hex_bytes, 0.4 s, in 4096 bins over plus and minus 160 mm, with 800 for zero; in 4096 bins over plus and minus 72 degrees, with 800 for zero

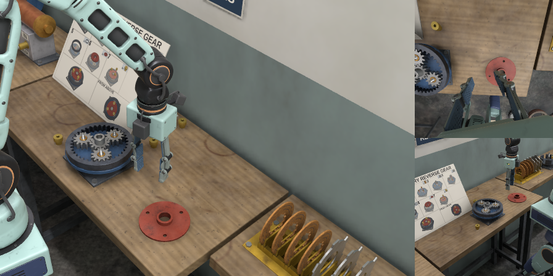R -76 809 855, -1 100 1, 88 1 -48, 58. Base. Camera 934, 5 64 77, 100 -7 0

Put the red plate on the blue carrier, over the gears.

69DA9B9EA7FB80286C951800800800
